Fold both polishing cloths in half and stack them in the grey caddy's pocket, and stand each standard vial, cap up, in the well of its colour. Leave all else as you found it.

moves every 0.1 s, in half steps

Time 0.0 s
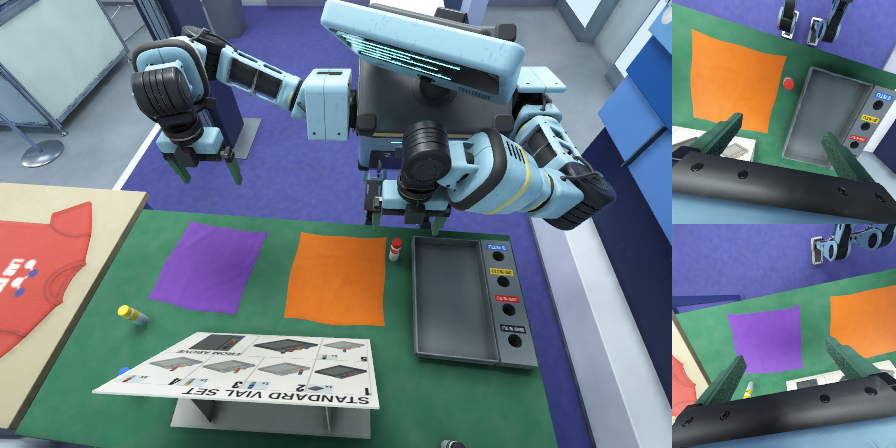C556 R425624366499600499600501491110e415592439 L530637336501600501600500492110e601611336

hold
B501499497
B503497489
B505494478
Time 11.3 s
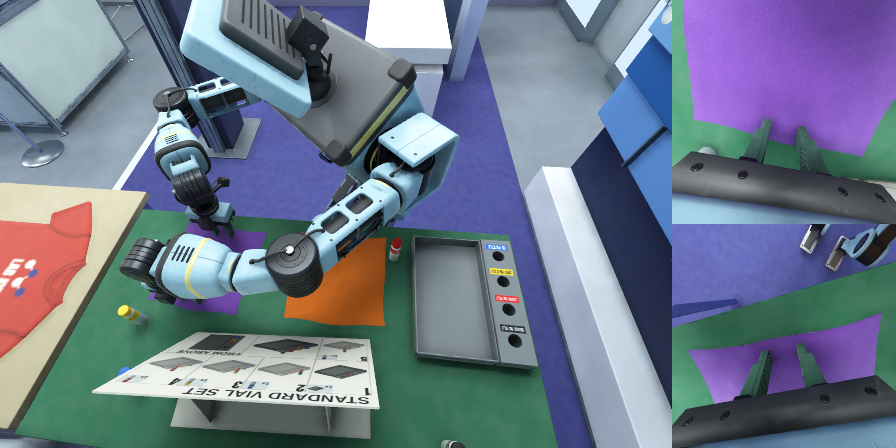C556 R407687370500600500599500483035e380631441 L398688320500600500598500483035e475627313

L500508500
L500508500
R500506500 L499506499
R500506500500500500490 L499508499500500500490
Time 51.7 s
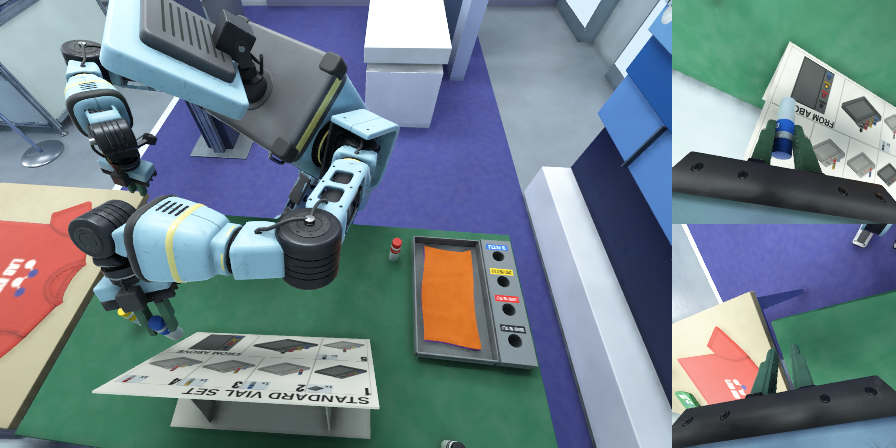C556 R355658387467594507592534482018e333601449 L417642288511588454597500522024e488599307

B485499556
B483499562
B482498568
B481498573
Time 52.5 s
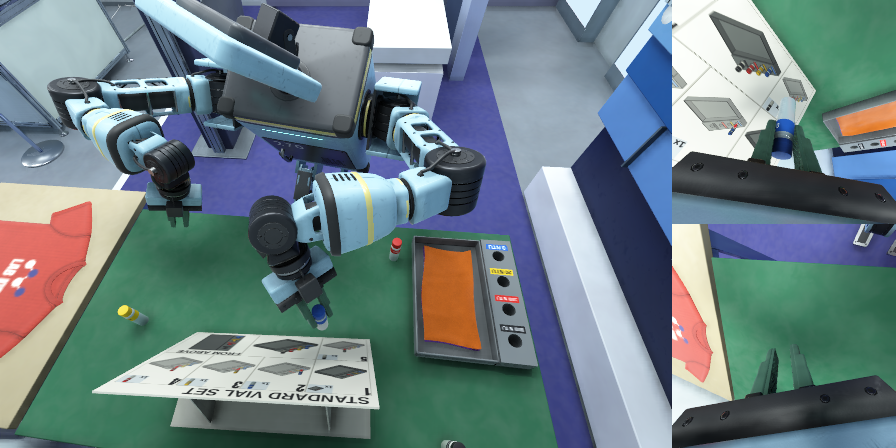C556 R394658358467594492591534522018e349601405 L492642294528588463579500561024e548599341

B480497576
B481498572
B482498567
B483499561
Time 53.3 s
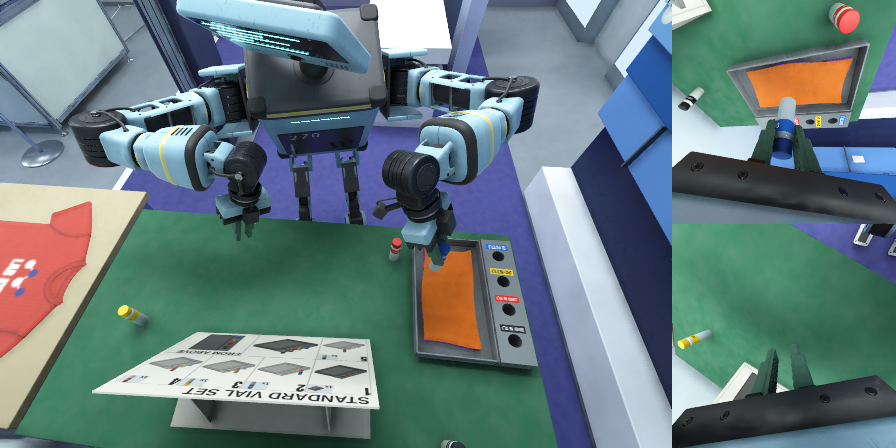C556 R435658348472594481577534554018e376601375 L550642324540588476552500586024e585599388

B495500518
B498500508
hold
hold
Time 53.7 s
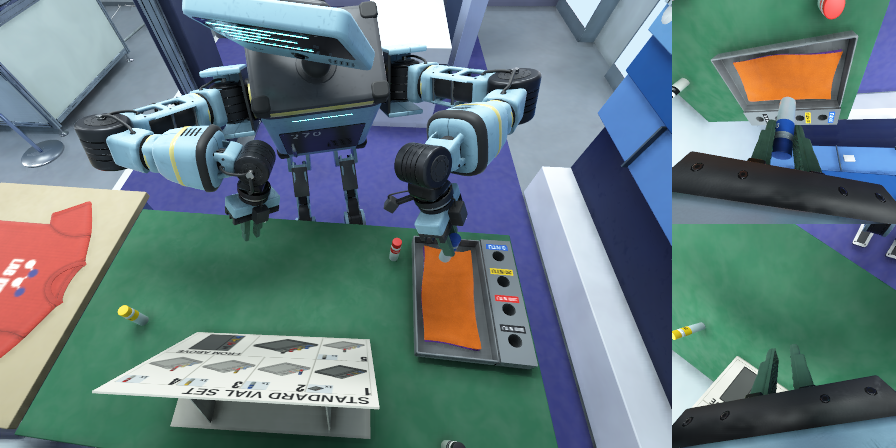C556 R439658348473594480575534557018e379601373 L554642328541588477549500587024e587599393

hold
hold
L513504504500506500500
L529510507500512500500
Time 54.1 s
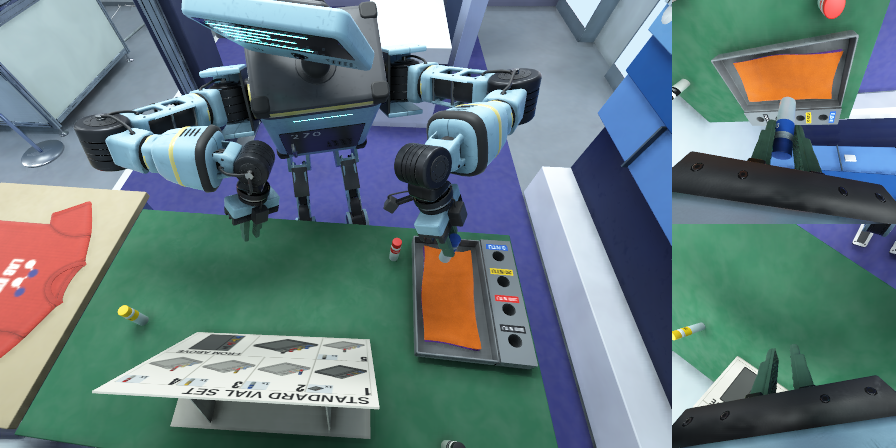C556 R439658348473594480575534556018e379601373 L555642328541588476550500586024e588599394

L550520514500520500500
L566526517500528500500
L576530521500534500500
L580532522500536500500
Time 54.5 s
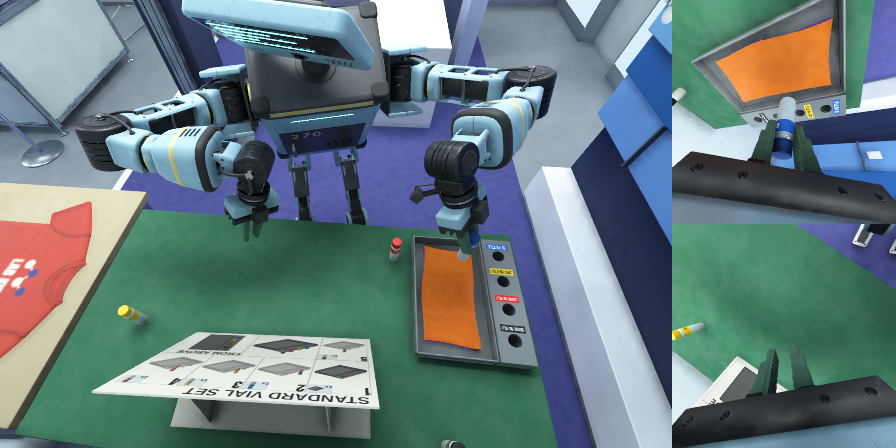C556 R439658348473594480575534556018e379601373 L568648331535588469567500575024e603604404

L582532524500534500500
L582532524500534500500
L580532525500536500500
L577532523500534500500e545530578
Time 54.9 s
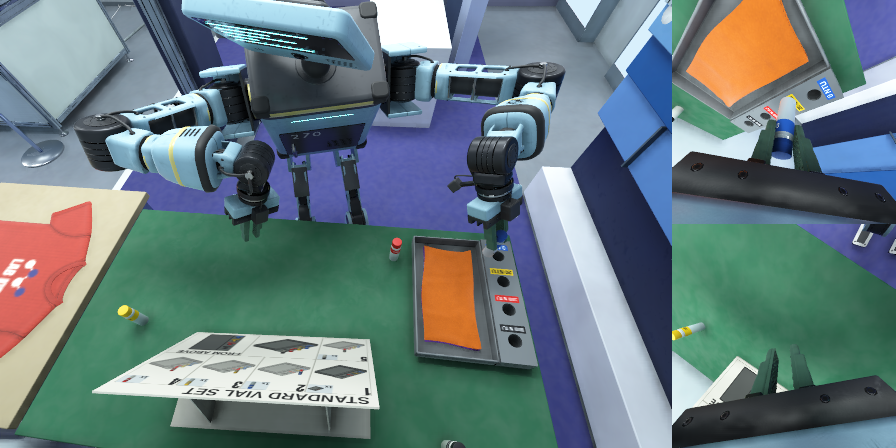C556 R439658348473594480575534556018e379601373 L586655337525588460584500554024e617612421

L564536519500528500500e534524567
L546538515500520497500
L526532508500512497500
L509522503
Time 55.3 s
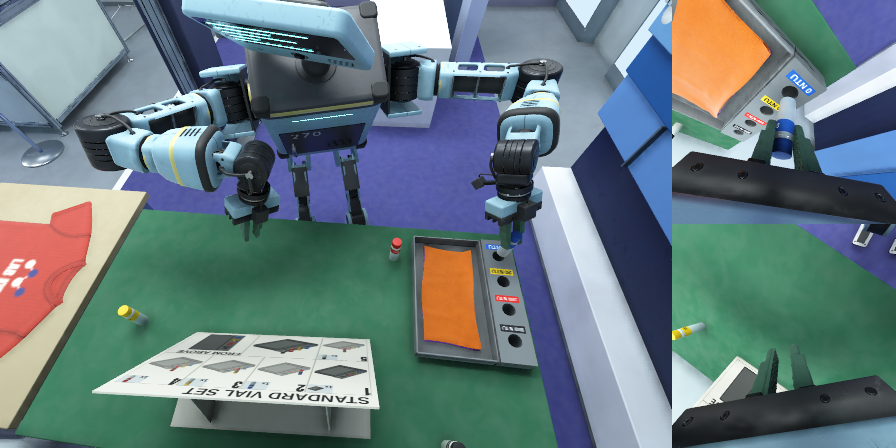C556 R439658348473594480575534556018e379601373 L597663340519588457592500539024e622617432

L503512500
hold
hold
hold
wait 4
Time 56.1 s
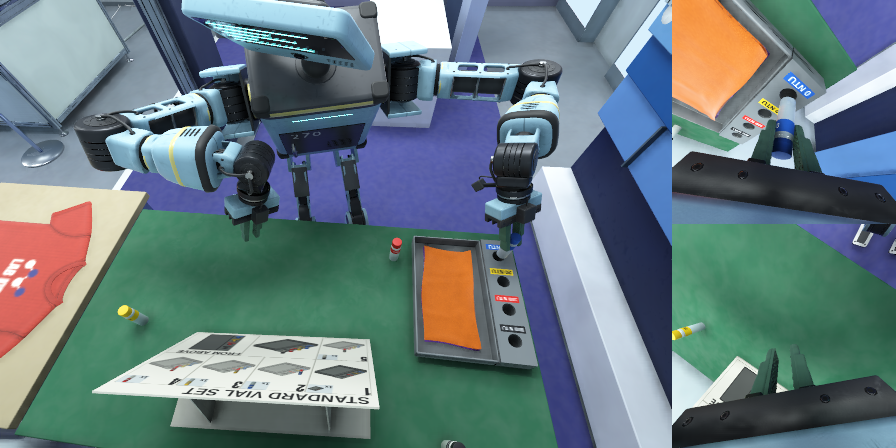C556 R439658348473594480575534556018e379601373 L597664340519588457592500539024e623618432

L499504501
L499508501
L499510501
L496510502
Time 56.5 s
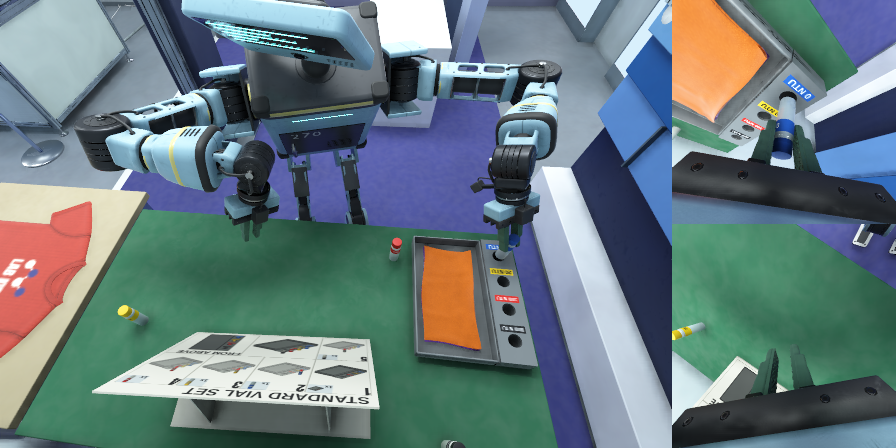C556 R439658348473594480575534556018e379601373 L597666340519588457592500539024e623618432

L496512502
L499512501
L500510500
L500510500
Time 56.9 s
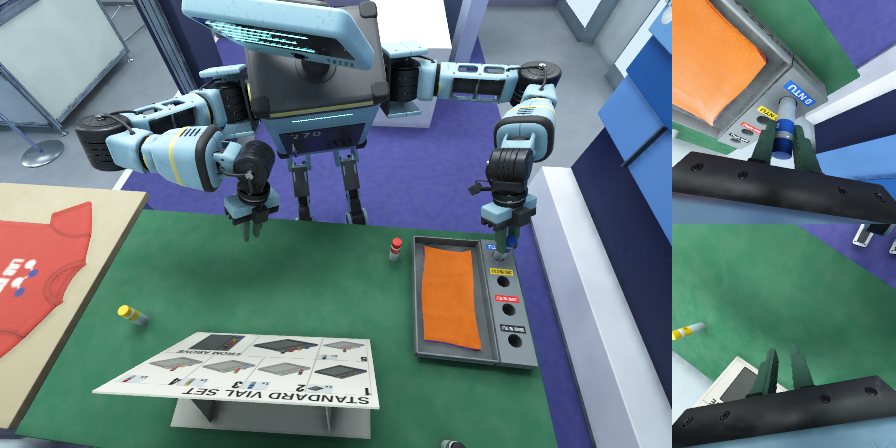C556 R439658348473594480575534556018e379601373 L596668341519588457592500539024e623619432

L500512500
L500512500
L500510500
L500510500
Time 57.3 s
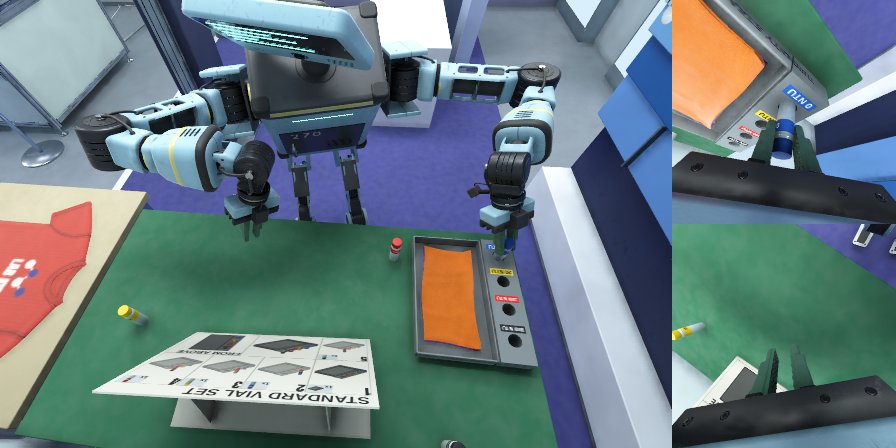C556 R439658348473594480575534556018e379601373 L596671341519588457592500539024e623620432

L500512500
L500512500
L500512500
L500510500
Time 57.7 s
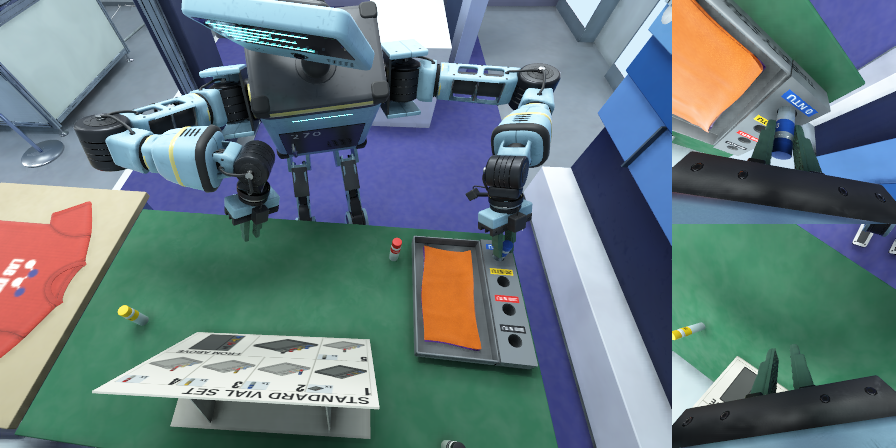C556 R439658348473594480575534556018e379601373 L596674341519588457592500539024e623621432

L500510500
L500512500
L500512500
L500510500
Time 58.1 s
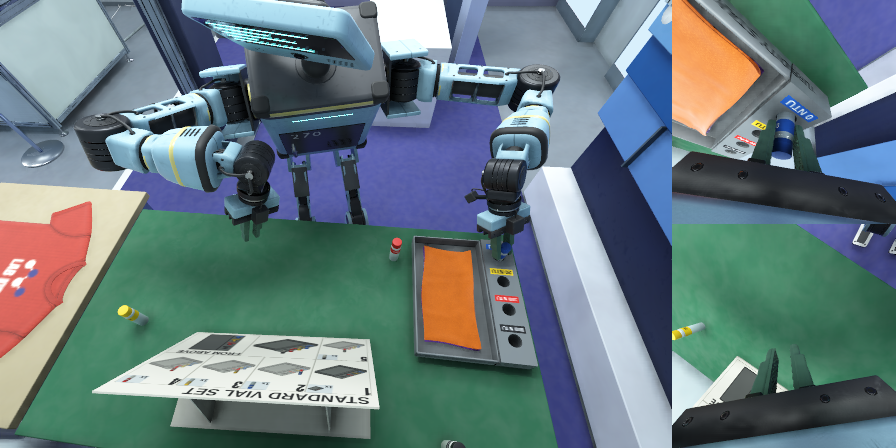C556 R439658348473594480575534556018e379601373 L597676341519588457592500539024e623621432

hold
hold
L500502500500500500528
hold
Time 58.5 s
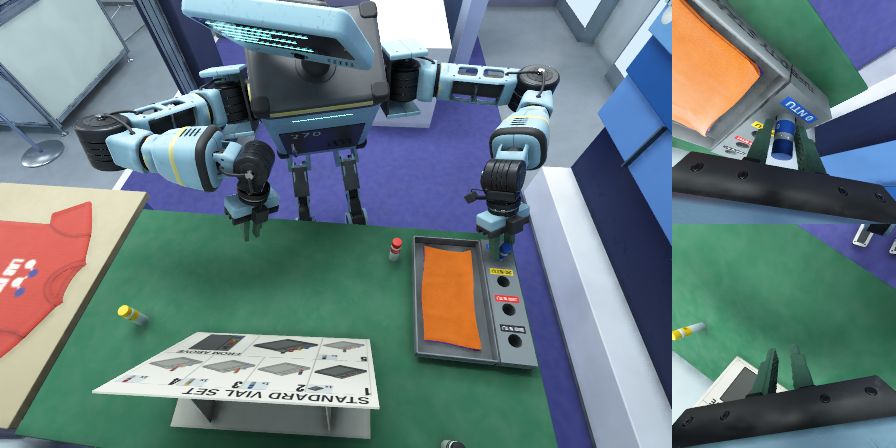C556 R439658348473594480575534556018e379601373 L596676341519588457592500539038e623622432

hold
hold
hold
hold
R487500493501502499534 L499490501
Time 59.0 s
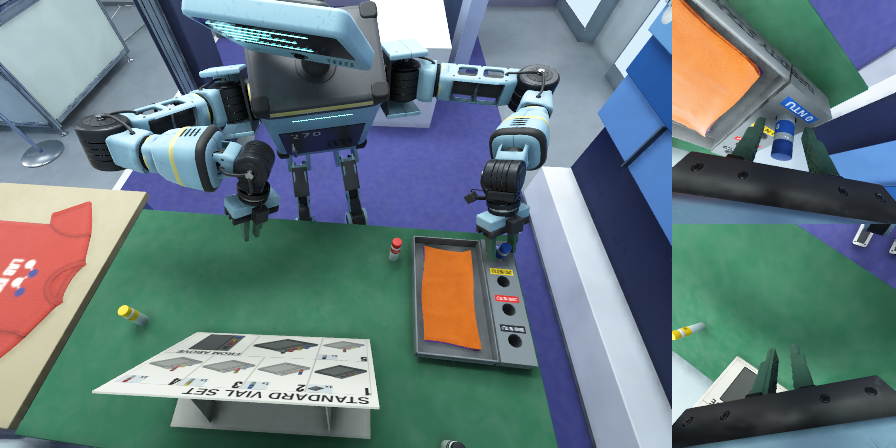C556 R439658348473594480575534556018e379601373 L597676341519588457592500539052e623622432

R472502483501506496500 L497476503
R451504471503510494500 L497456506
R432504462503514491500 L499440507
R422504455504516490500 L497430506e497472503
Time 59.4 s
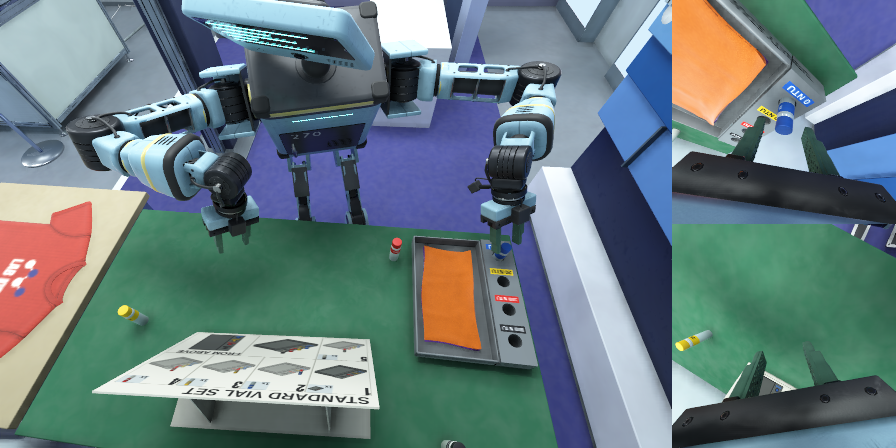C556 R426658341477596484582528550052e370605378 L596666342519588456592500539052e623619433

R417504451505518488500 L496432504
R417504451505518488500 L499446501
R417504451504518490500e463516531 L500466500501500501500
R417504451504516490500e471514525 L501482501
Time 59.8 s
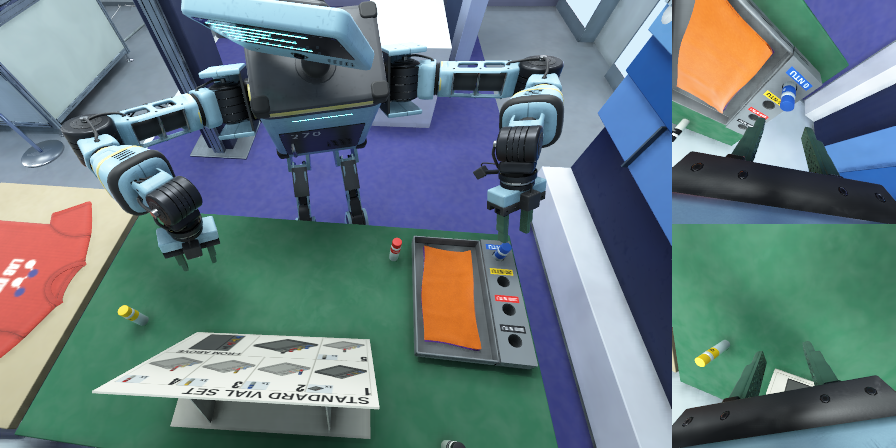C556 R408659330483598491590519539052e360610385 L596655342518588457592500539052e622615433

R417504451504516490500e477512522
R417506451504518490500
R419504449504518490500
R419502449504518490500
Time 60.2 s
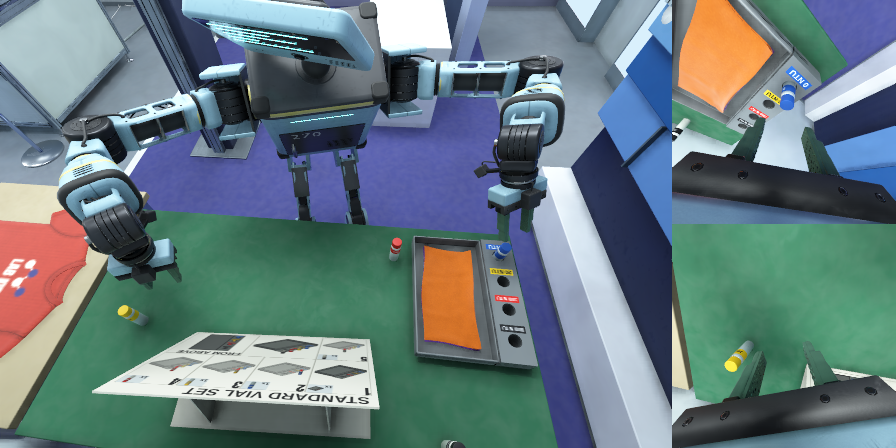C556 R389660319491600496596510528052e357612388 L596655342518588457592500539052e622615433

R419504449502518489500
R423504451502516489500e511502485
R429504456503514491500e515498484
R446502467503512494500
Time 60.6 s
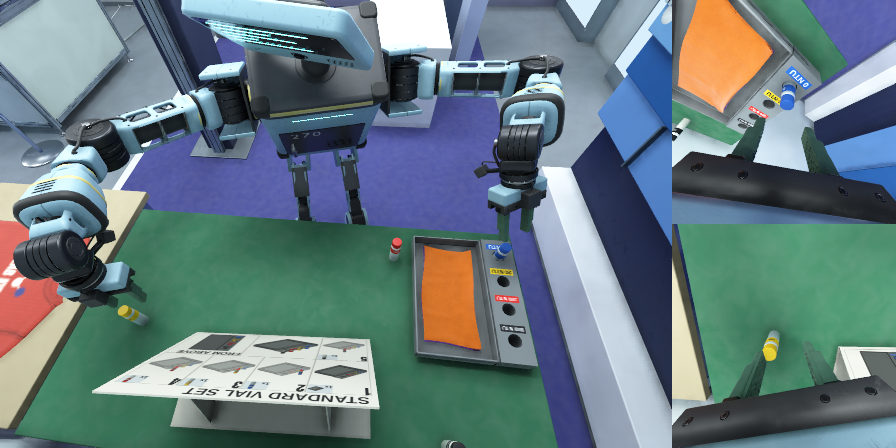C556 R372661310499600500599501516052e359613385 L596655342518588457592500539052e622615433

R467502477503508497500
R485500489
R497500497
hold
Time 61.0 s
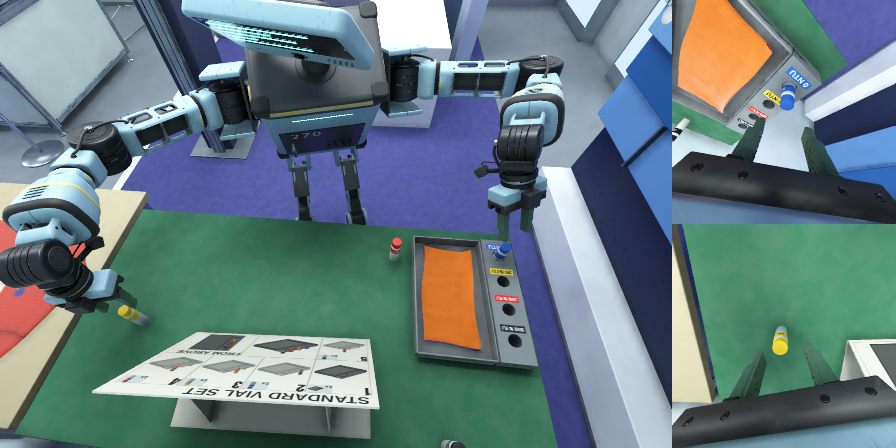C556 R369661308500600500599500514052e361614383 L596655342518588457592500539052e622615433

hold
R497506497
R494516497499500499500
R493530499
R493542499
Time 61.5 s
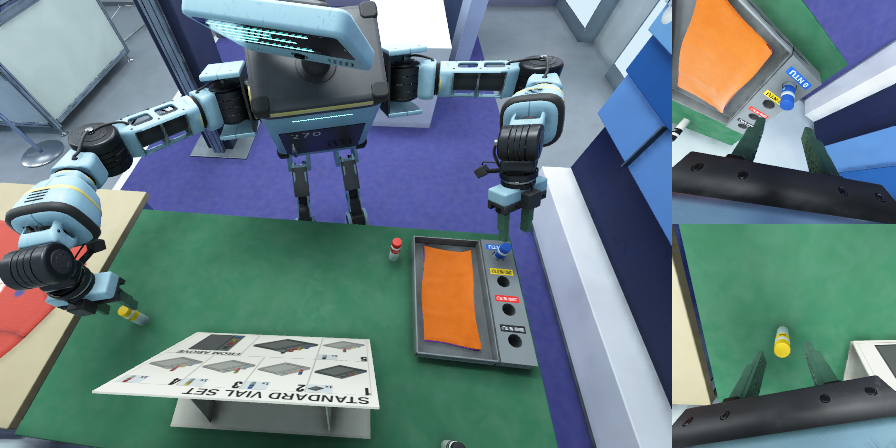C556 R368665307500600500599500514052e360615383 L596655342518588457592500539052e622615433

R496548499
R499548499
R500536500
R500522500
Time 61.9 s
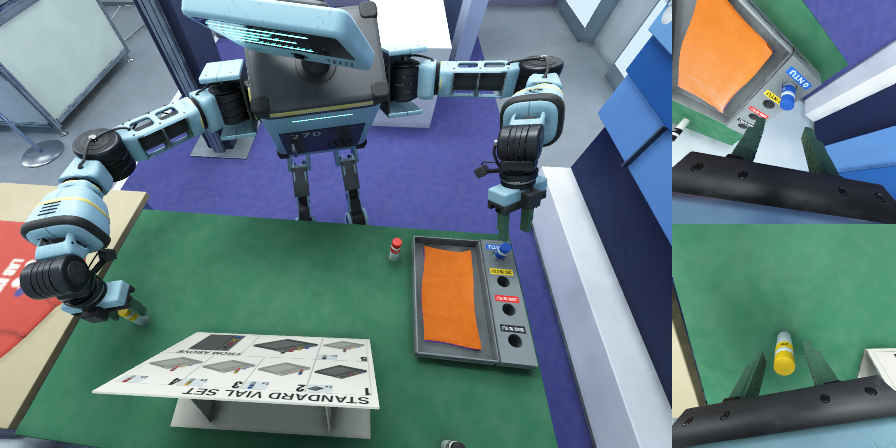C556 R367675307500600500599500514052e359619383 L596655342518588457592500539052e622615433

R500510500
hold
hold
R499500501500500500465
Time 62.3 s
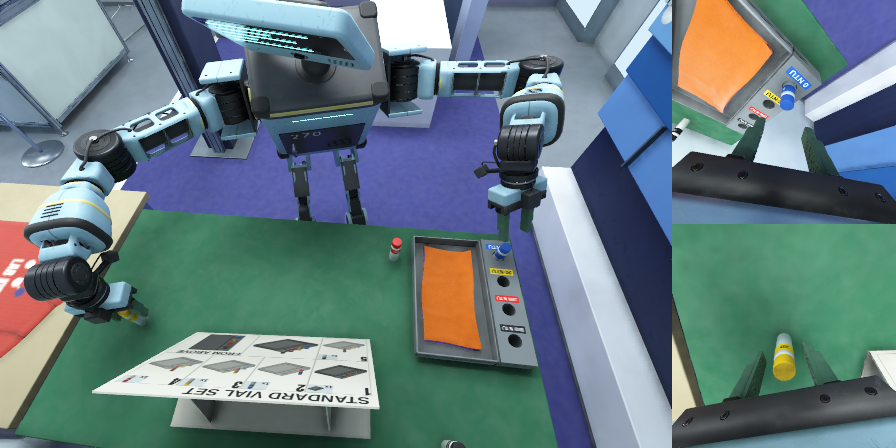C556 R367676307500600500599500514052e359620383 L596655342518588457592500539052e622615433

hold
R500500500
hold
hold
hold
R500500500500500500493
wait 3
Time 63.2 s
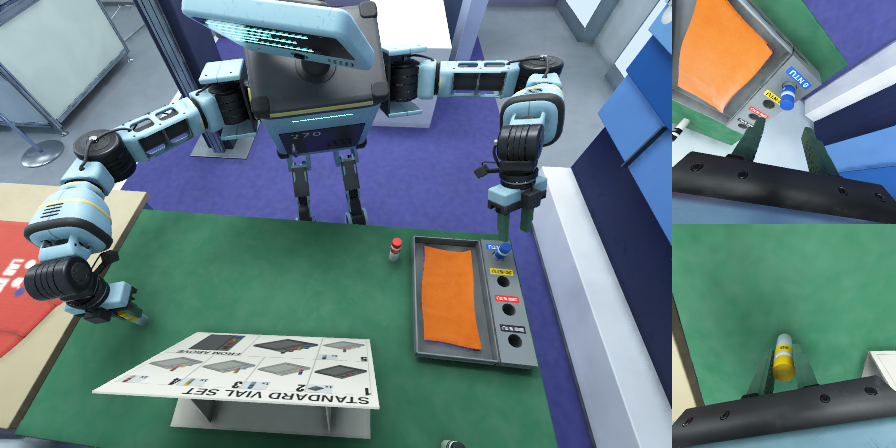C556 R367676307500600500599500514024e359620383 L596655342518588457592500539052e622615433

hold
R500486500
R503472500
R507454501e503478503 L500500500
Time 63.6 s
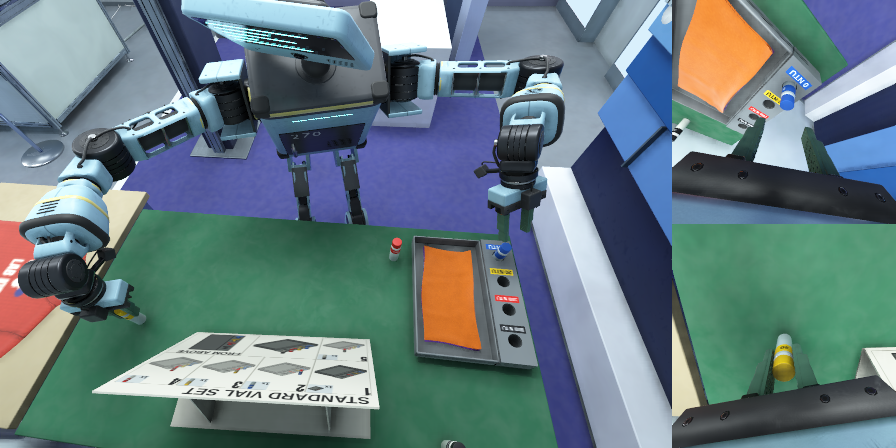C556 R368672307500600500599500514024e359619383 L596655342518588457592500539052e622615433

R516442504500502500500e503474503
R543450507500504500500e504478501
R568468512500506500500e507480495
R588484516501506501500
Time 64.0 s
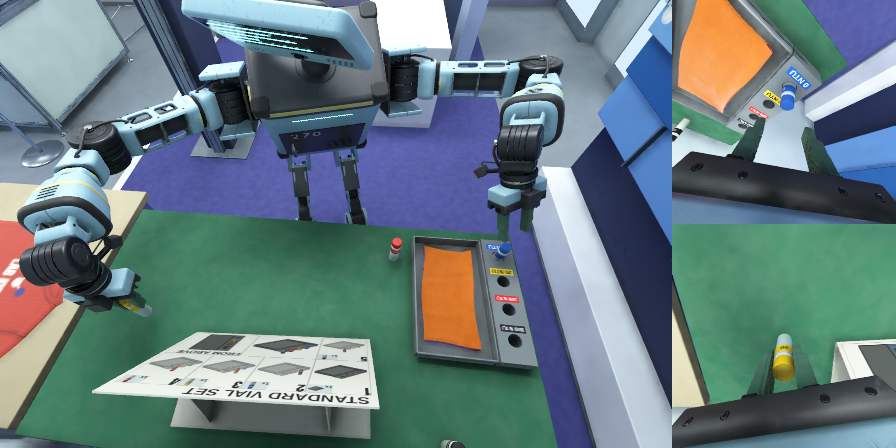C556 R379662309500600499599500510024e360614384 L596655342518588457592500539052e622615433

R600492519500508500500
R603496519500508500500
R603494519501508499500
R600496519501508499500e528486479
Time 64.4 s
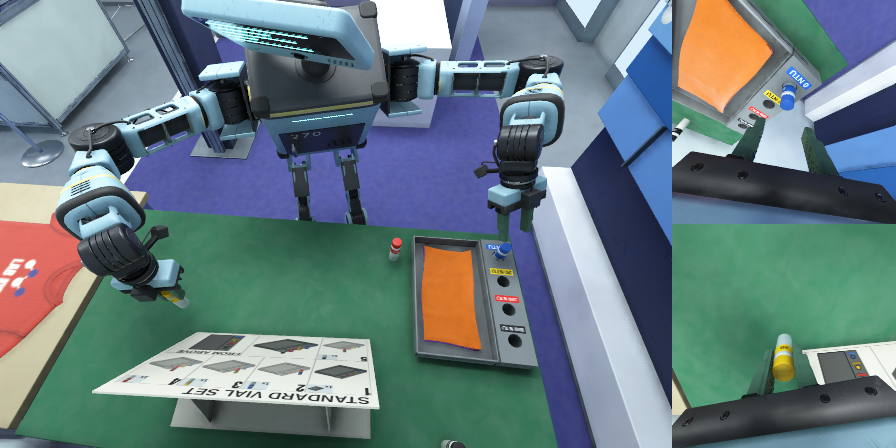C556 R402661313500600500600500504024e364613380 L596655342518588457592500539052e622615433

R591496516500508500500
R567496513
R544498508501502499500
R521500503
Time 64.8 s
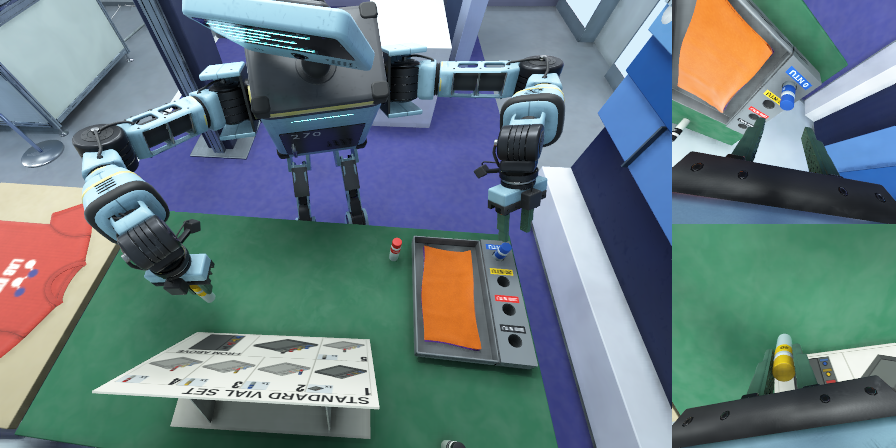C556 R415661315500600500600500501024e369611376 L596655342518588457592500539052e622615433

hold
hold
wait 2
B501501503
B503504511
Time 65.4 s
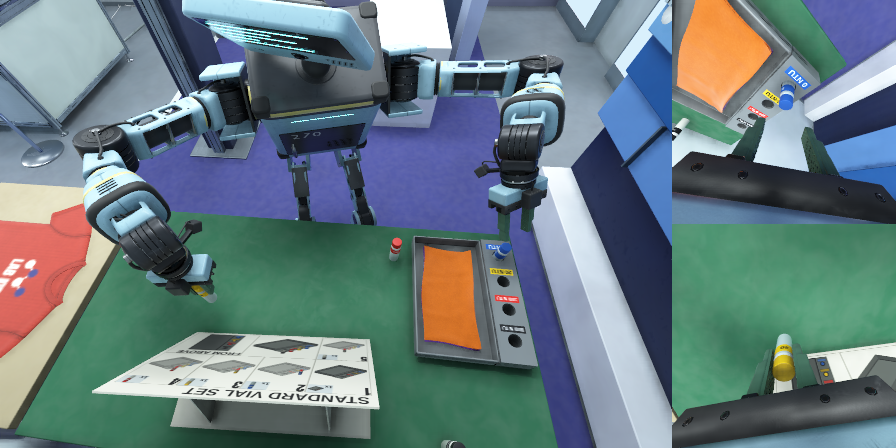C556 R416661314500600500600500501024e370611376 L597655343519588457592500540052e623615434

B505508524
B507512537
R503500500499500501500 B510516548
B512519557
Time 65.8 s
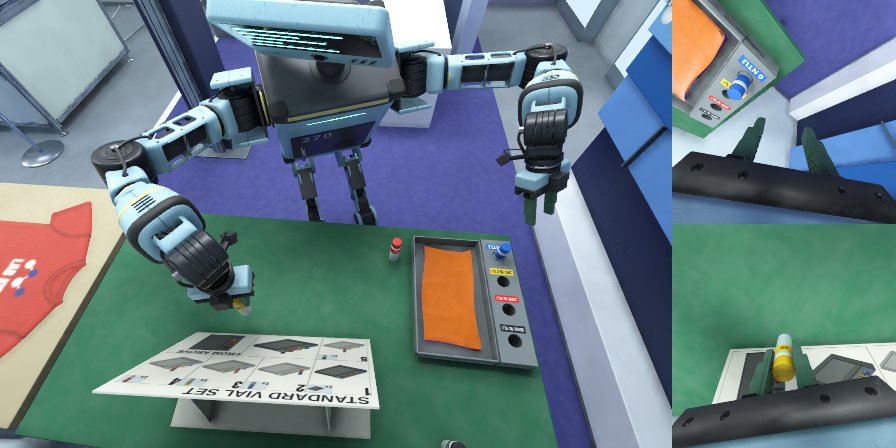C556 R442661305500600499599500514024e385611363 L618655356524588460586500551052e631615447

B513521564
B513523570
R501498501 B514525574
B514526575
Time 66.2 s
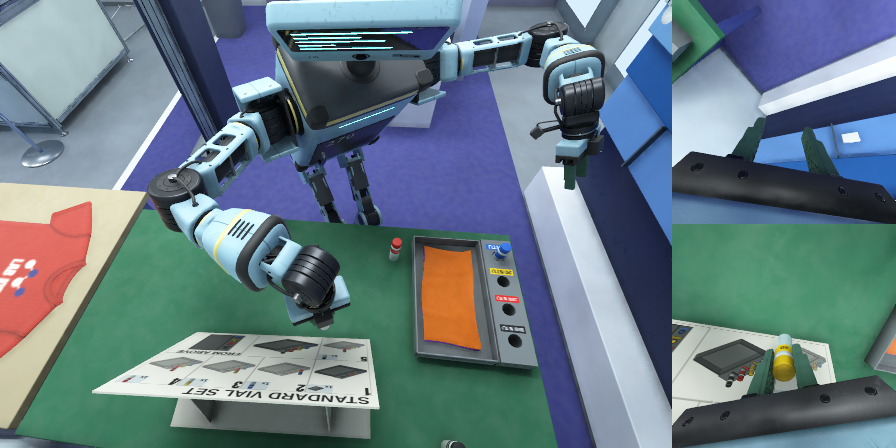C556 R490661297500600499594500535024e421611341 L651655385532588466573500568052e643615475

B514525573
B513523570
B513521565
B511519558
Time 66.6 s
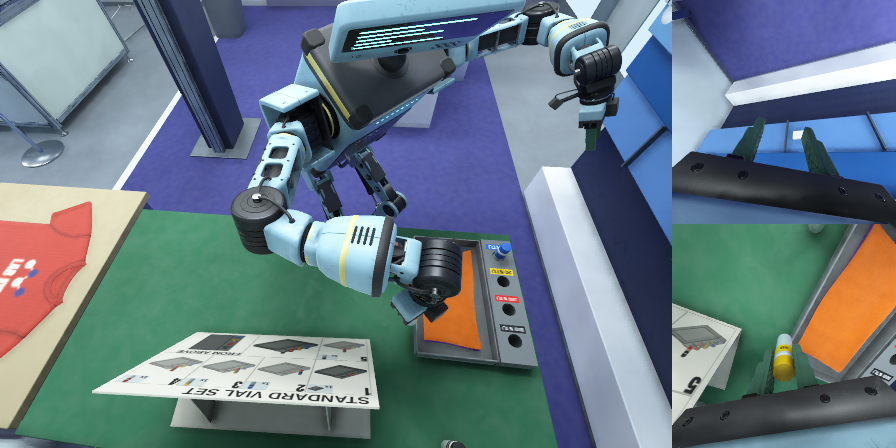C556 R537661299500600499584501554024e462611328 L676655419538588473557500582052e649615507

B509516548
B507512537
B506508525
B503504513
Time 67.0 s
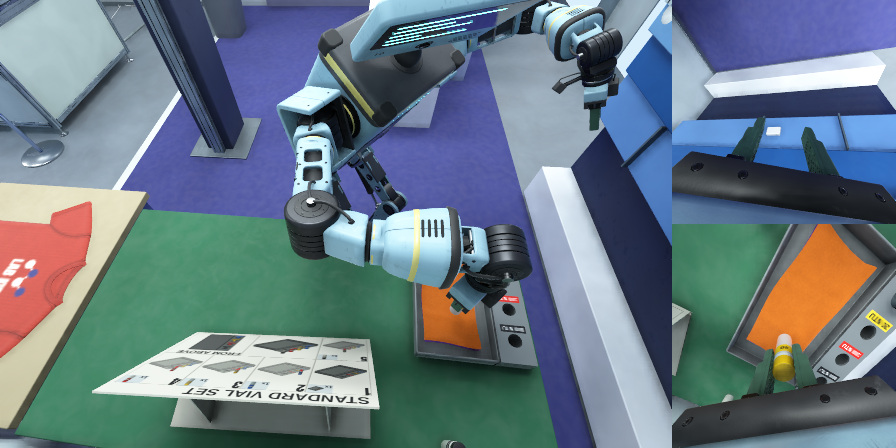C556 R560661304500600499578501562024e485611324 L685655437541588477549500587052e650615524

hold
hold
hold
hold
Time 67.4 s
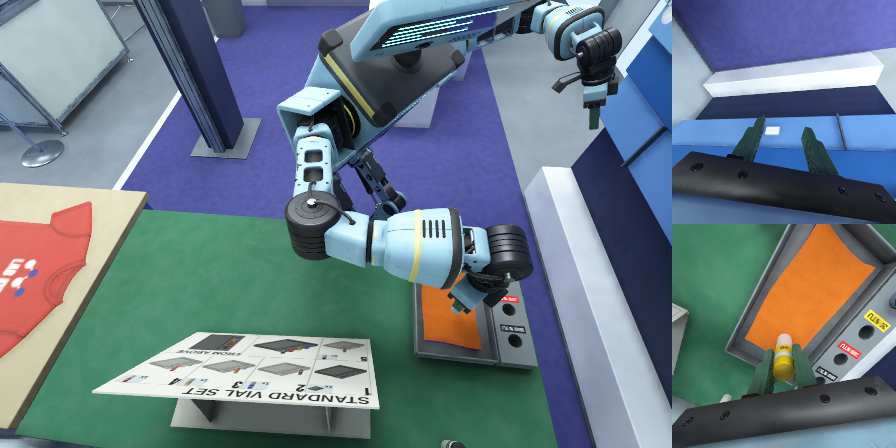C556 R559661304500600499578500562024e485611324 L685655437541588477548500588052e650615525

R504500501
R512498508500502500500
R526498516500504500500
R548498528500506500500
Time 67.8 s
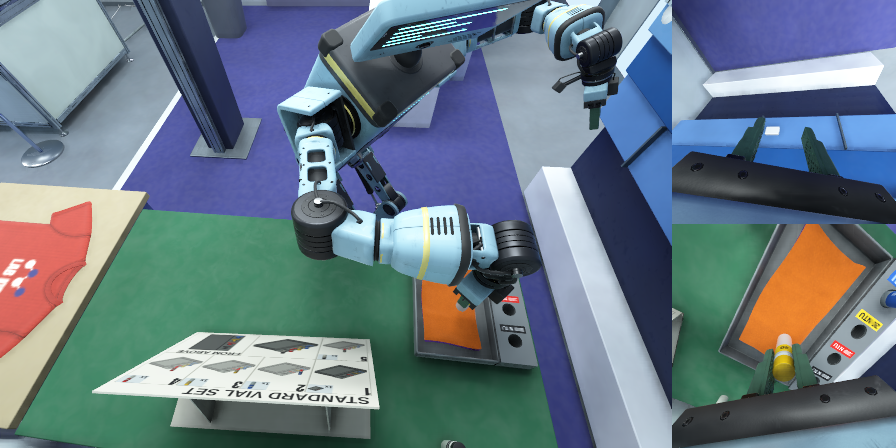C556 R564661307500600499580500560024e488610324 L685655437541588477548500588052e650615525

R568496538500508500500
R578494545500508500500
R581496548500508500500e574488517
R581496548500510500500e574484523
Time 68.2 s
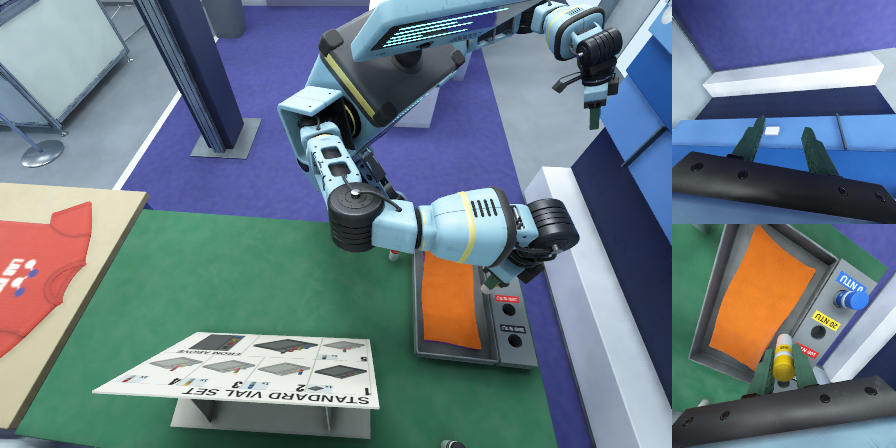C556 R581660317500600500583501555024e503609327 L685655437541588477548500588052e650615525

R578496545500510500500
R562508536501508499500
R543518527
R523520513499502499500
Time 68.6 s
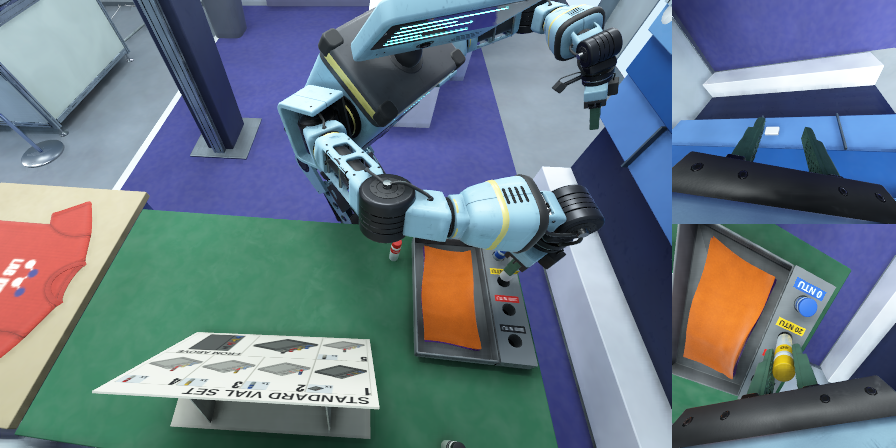C556 R594662324500600500586500551024e517609331 L685655437541588477548500588052e650615525

R509518505
R501510501
hold
hold
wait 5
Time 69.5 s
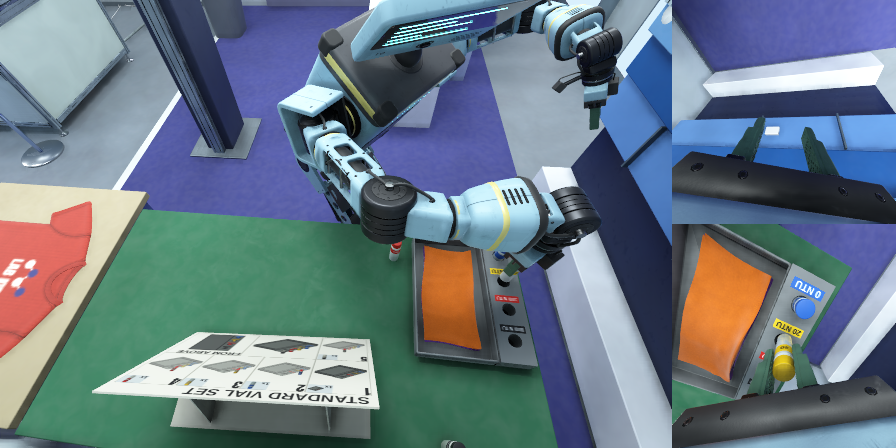C556 R594664324500600499586500551024e518610331 L685655437541588477548500588052e650615525

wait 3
R499500499
R498502496
R500506494
R500508494
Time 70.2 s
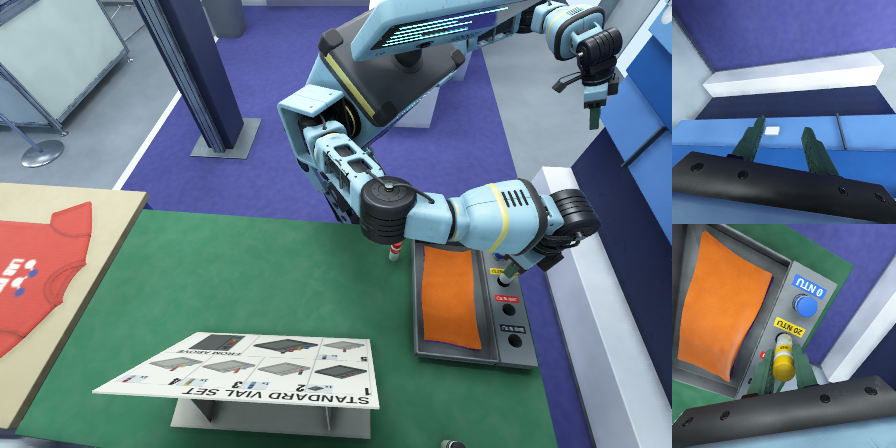C556 R594664323500600499586500551024e517610331 L685655437541588477548500588052e650615525

R498510496
R498510496
R499512499
R500512500
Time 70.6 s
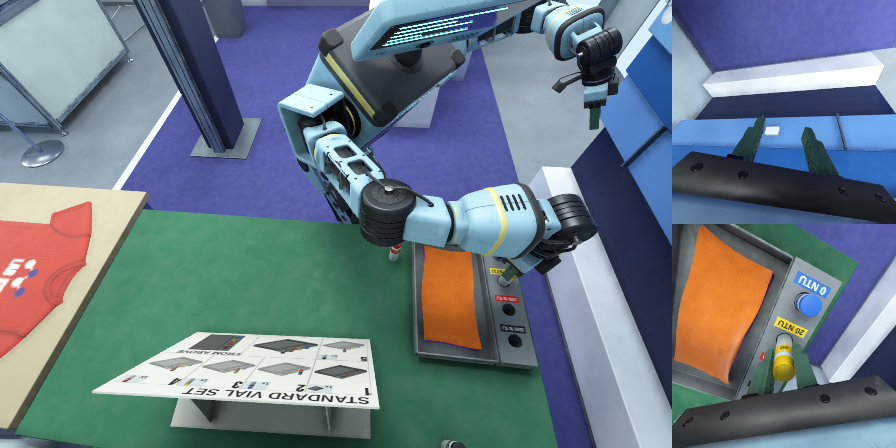C556 R593667322500600499586500551024e517612331 L685655437541588477548500588052e650615525

R500510500
R500510500
R500510500
R500512500
